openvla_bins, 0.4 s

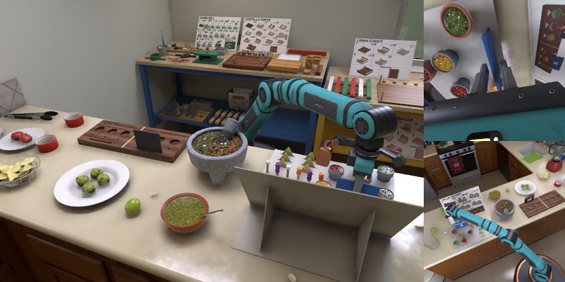R 450 140 944, 5 84 53, -45 50 -75, 24. Base. Camera 738, -5 -84 -54

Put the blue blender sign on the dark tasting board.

128 132 131 128 128 128 56 128 128 128
